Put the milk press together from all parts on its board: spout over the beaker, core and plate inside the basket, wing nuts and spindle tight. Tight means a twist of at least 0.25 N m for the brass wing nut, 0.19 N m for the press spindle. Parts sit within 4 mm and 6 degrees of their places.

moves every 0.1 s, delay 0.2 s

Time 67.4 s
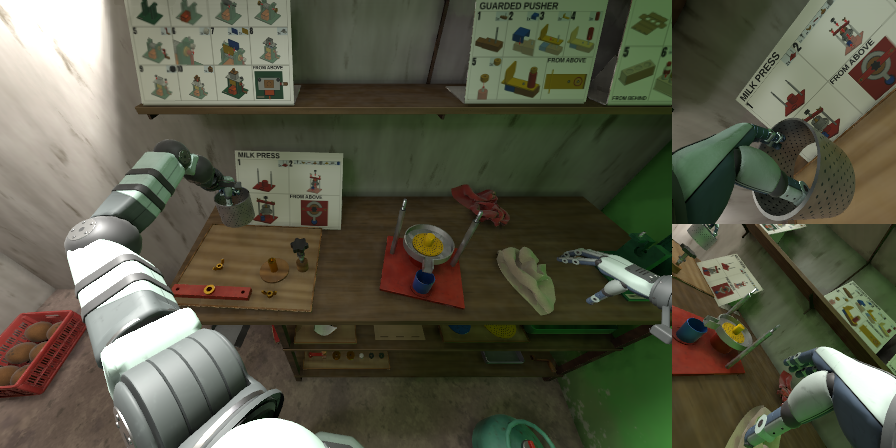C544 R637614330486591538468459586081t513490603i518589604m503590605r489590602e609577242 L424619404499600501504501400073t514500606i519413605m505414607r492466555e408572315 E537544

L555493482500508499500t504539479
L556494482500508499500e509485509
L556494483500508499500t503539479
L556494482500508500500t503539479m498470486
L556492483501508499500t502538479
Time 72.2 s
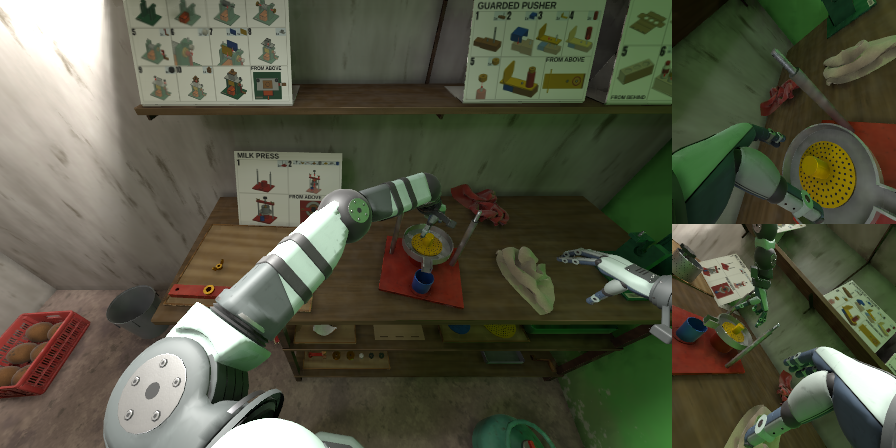C544 R637614330486591538468459585081t513490603i518589604m503590605r489590602e608577242 L574629387501600501431501428080t513510603i520414605m505411605r492466555e503564326 E537544

L472500483500503500500t500490501i500509500m500510500
L462499477500505500500t500494500m500505500
L452498477500506500500t500496500i500500499m500505500
L446499479500507500500t499500500i500499500m500501500
L443500485500508500500t500490501i500504500m500506500r500500499e442492510
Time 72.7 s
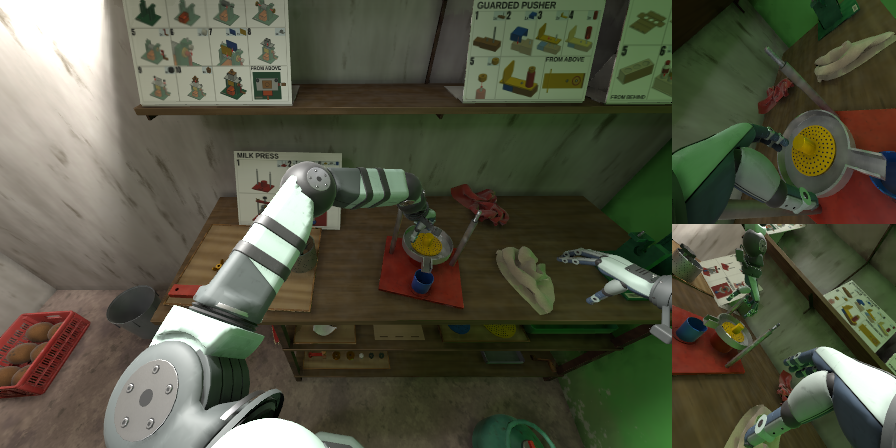C544 R637614330486591538468459585081t513490603i518589604m503590605r489590602e608577242 L557629378501600501426502433065t513500605i520422605m505421605r492466555e483553334 E537544

L442501491499508501500t500499500i500501500m500501500r500500501e442498506
L442500498499508500500t500494500i500502500m500503500r501500500
L441500502499508500500t500503499i500499500m500499500r500500501
L441500505500507501500i500499500
L442500507500507501500
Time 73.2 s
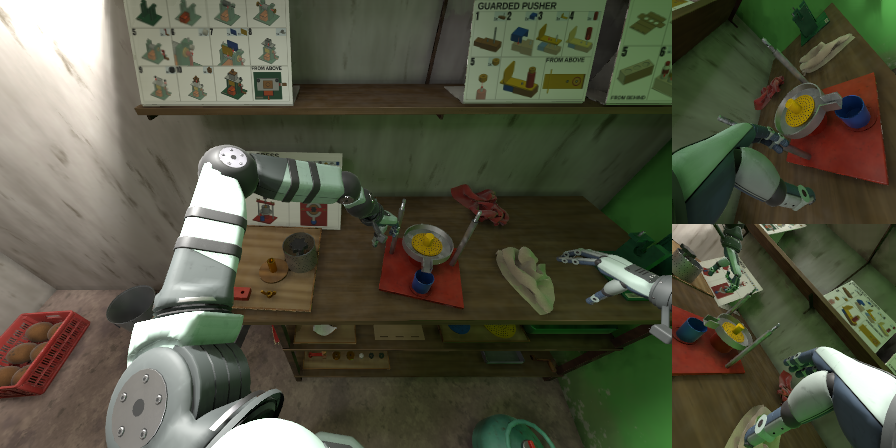C544 R637614330486591538468459586081t513490603i518589604m503590605r489590602e609577242 L530629375501600501418502443058t513495605i520424606m505424605r492466556e451551335 E537544

L442500509500507500500
L443499510500507500500
L443499511500507501500
L443500511500507501500e468516487
L442501510500507501500e472517487
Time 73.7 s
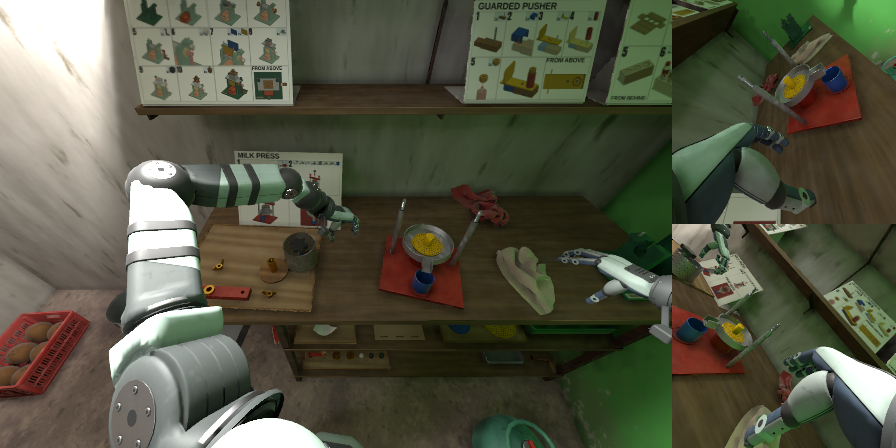C544 R637614330486591538468459585081t513490603i518589604m503590605r489590602e609577242 L501629380501600501411502454062t513498604i520424606m505423605r492466556e427555329 E537544

L444503509500507500500
L449504508500507500500
L456506507500506501500
L471507504
L487508501500502501500
